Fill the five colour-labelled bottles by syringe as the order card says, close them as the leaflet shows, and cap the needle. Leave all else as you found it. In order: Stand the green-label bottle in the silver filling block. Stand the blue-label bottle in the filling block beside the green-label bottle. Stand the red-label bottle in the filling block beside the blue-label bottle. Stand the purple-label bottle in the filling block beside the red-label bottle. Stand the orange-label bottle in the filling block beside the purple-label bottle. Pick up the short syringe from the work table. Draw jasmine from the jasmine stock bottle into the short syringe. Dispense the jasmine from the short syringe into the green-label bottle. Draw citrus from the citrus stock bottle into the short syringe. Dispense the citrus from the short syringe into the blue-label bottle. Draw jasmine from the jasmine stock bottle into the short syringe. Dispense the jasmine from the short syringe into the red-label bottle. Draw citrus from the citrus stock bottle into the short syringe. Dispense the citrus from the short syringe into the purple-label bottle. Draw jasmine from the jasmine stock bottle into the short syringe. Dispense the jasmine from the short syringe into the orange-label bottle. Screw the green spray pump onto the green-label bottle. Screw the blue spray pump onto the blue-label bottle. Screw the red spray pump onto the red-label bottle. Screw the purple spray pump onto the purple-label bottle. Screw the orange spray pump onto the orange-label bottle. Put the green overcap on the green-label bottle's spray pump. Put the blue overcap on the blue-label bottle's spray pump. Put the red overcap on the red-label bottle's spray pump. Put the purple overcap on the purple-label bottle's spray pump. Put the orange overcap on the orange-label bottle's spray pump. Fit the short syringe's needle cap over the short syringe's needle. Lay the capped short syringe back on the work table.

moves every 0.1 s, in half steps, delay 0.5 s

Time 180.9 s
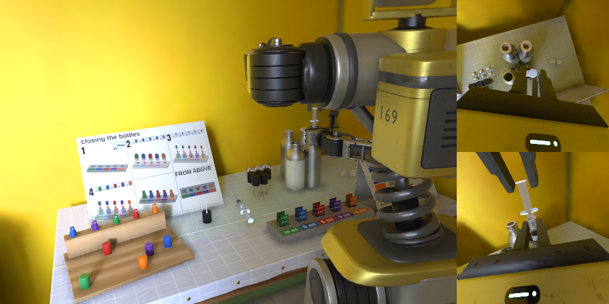C518 R573578555493501600600500507015e635576456 L573561554506587549599500489025e521516474

R474496424500480500500e534518472 L474498424489516502500
R466524404502476501500e538528458 L468526405487518501500
R464534400502474501500 L467536400486520503500
R464538400500472500500 L466540397485520504500
R467538400500472500500 L466540397485520504500
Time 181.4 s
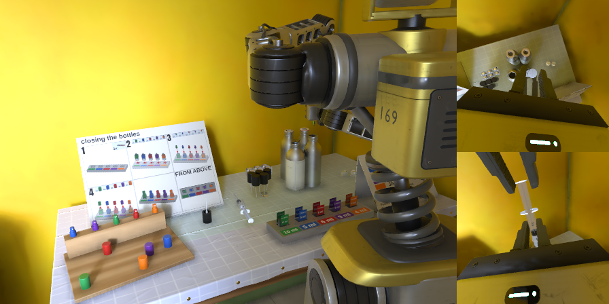C518 R573558554493501600600500507015e636573461 L573542553506587549599500488025e522507474

R465538399500472500500e535514456 L466540397485520504500
R464536397500472500500e531510458 L466542397487520505500
R465536399500474500500e527510458 L466542397487520505500
R467538400502474501500e524510458 L467542395484520506500
R464536400502472501500 L467540395485520507500
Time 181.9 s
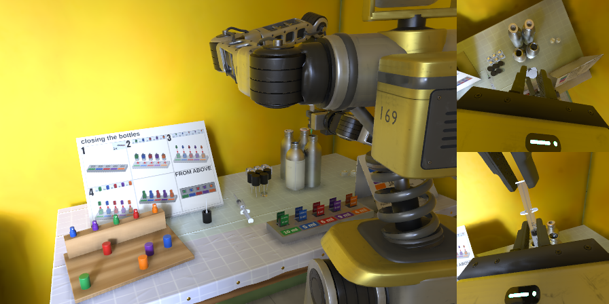C518 R565563529471501596596500529015e645579450 L565546529511592538596500472025e499509471

R466536401500472500500 L468542398485520507500
R469538411500476500500 L468542408488518507500
R473542426500480500500e511504474 L474544421489516505500
R484546453500486500500 L483546450492510504500
R493542478 L494544477
